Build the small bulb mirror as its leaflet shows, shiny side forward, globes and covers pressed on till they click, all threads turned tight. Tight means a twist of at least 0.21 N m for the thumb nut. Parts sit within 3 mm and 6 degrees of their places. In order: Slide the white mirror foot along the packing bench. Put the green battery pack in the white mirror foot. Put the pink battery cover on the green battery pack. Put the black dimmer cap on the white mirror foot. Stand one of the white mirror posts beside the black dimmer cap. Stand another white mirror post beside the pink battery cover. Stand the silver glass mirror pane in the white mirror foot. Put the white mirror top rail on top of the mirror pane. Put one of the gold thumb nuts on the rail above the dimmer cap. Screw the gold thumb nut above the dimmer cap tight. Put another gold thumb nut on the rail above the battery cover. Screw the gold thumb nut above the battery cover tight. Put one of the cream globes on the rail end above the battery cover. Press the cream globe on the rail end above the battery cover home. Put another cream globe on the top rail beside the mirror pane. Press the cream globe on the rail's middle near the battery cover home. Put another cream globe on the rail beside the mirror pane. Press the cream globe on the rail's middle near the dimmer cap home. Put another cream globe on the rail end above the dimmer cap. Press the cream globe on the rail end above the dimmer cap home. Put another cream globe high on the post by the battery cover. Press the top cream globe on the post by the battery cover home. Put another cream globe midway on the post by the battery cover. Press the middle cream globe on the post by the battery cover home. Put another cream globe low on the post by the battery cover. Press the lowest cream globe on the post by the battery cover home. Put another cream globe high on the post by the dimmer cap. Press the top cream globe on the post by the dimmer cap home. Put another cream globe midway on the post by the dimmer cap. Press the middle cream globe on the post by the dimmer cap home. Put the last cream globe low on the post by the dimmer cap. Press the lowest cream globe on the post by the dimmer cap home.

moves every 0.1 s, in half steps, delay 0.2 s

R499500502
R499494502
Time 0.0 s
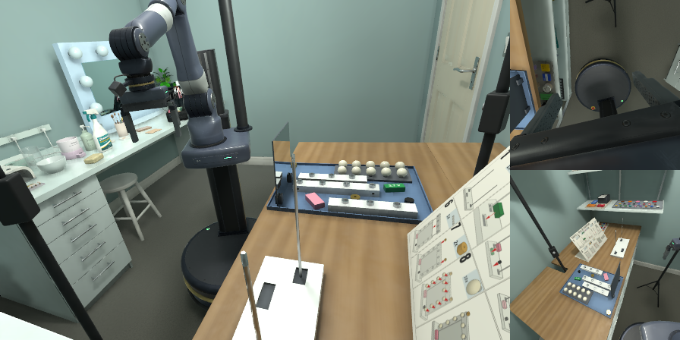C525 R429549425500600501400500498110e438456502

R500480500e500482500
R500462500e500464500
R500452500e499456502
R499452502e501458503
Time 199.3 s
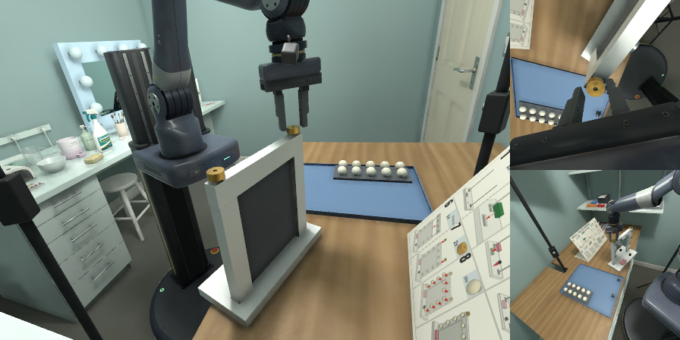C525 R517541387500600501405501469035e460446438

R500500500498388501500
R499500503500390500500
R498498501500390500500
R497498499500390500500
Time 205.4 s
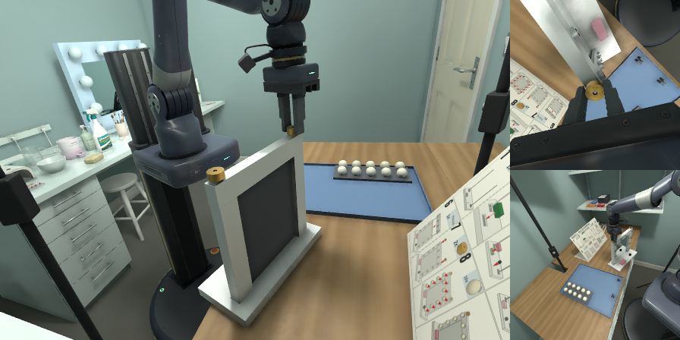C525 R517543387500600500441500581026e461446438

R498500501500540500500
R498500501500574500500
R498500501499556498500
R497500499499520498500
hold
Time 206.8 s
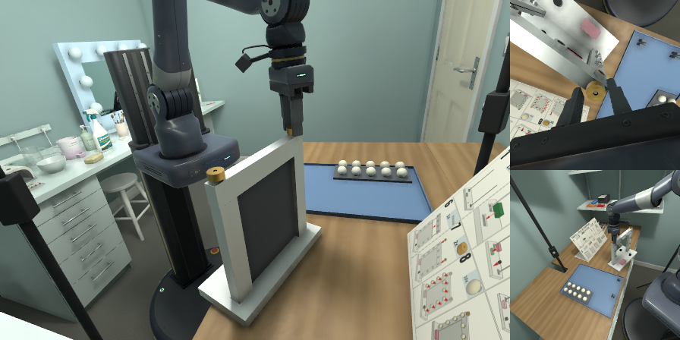C525 R517543387500600500474500596038e460446438

R509436516
R528454542500498504500
R545486562499496507500
R550518570498496505500
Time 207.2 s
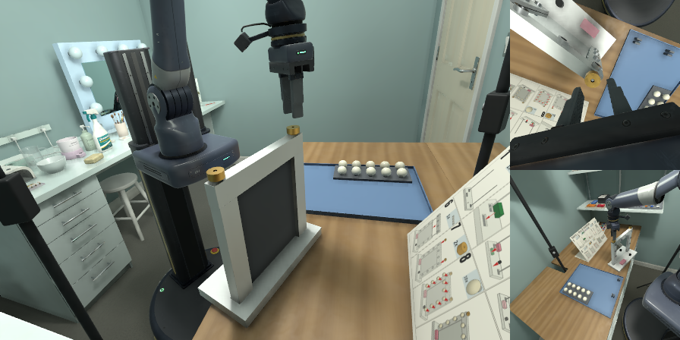C525 R518533389500600500473500596038e458444441

R552538574498496505500
R551546572499496507500
R550550570499496507500
R550554568498496505500
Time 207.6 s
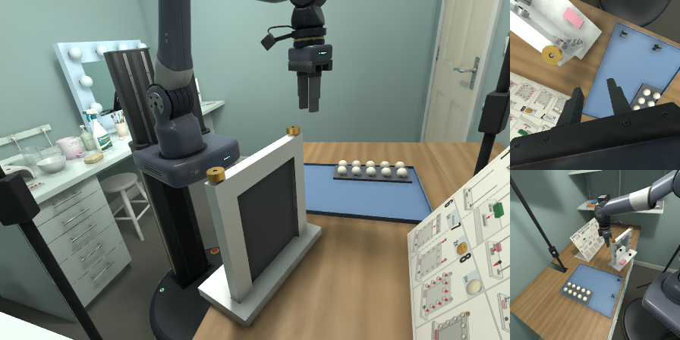C525 R530537405494600498470500595038e464445445

R550556568498496505500
R547556567500496504500
R546556565500496504500
R546558563498496505500
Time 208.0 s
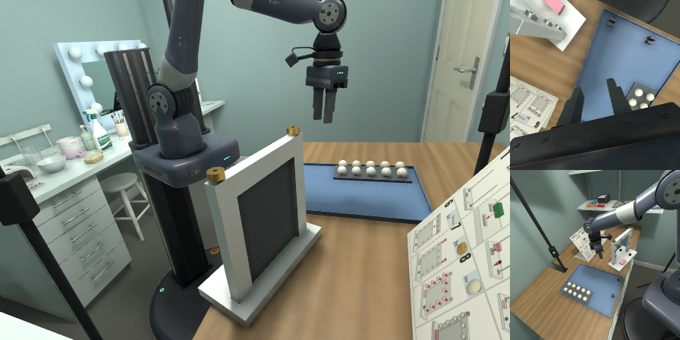C525 R541550420489599496467501594038e475450447

R546560565498496505500
R544562564500496504500
R543562562500496504500
R542564561498496505500
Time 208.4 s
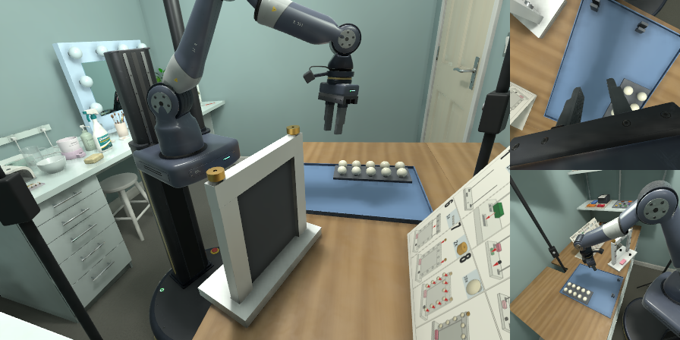C525 R552563435485599494464501593038e488458452

R540566559498496505500
R539568558498496505500
R535572555500496504500
R531574550500496504500
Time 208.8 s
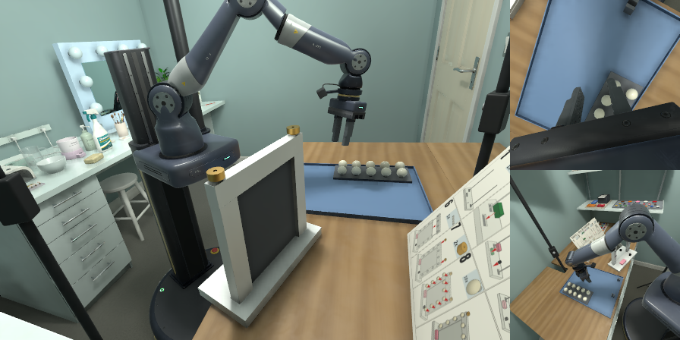C525 R561578448480598491461500592038e502470458

R522568538499496503500
R510560524499496503500
R501542513
R498520505
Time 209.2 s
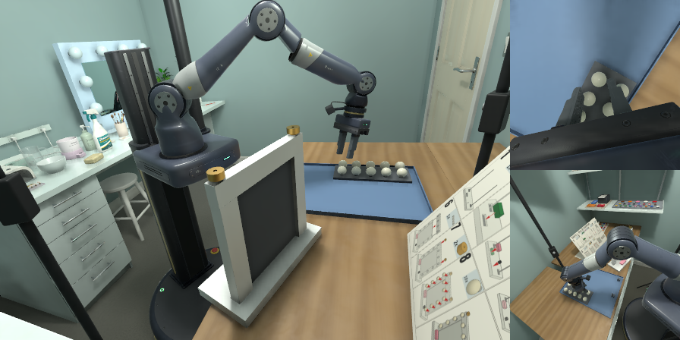C525 R567594458477597490459500591038e512485463

R499504503
R498500501500500500500
hold
hold
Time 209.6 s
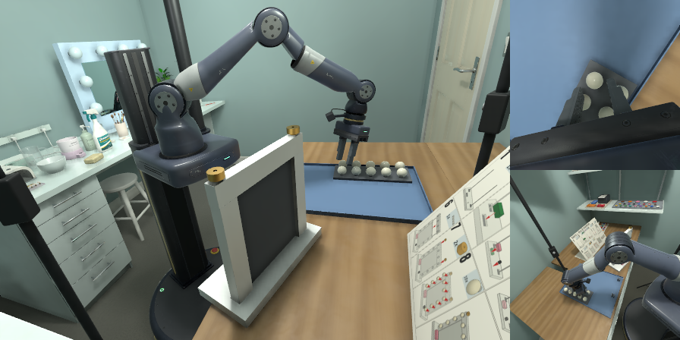C525 R567599460476597489458500591038e514489465

hold
hold
R497498499
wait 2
R492518497
R487538495497498499500
R484546493
R488536496
